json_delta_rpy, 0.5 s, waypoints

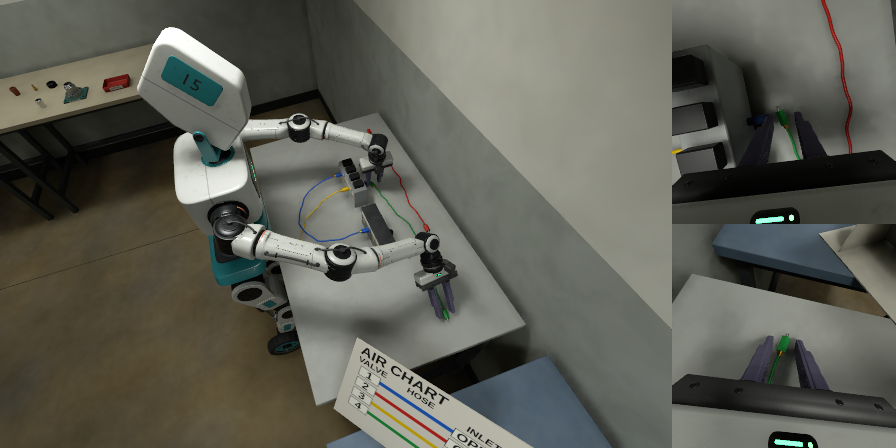R 607 -545 21, 5 -62 -78, -100 -8 0, 38. L 610 86 37, 2 22 -97, 100 -5 1, 38. Base. Camera 221 -841 1102, 12 58 -81, 94 -32 -9

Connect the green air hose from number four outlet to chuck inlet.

{"right": {"position": {"x": 2.4, "y": 0.7, "z": -4.1}, "rotation": {"roll": -0.5, "pitch": 0.2, "yaw": 0.1}, "grip": 0.00}, "left": {"position": {"x": -2.1, "y": -0.3, "z": -23.7}, "rotation": {"roll": -0.6, "pitch": 0.3, "yaw": -0.1}, "grip": 0.30}, "base": {"forward": -0.1, "left": 0.0, "turn_left": 0.0}}
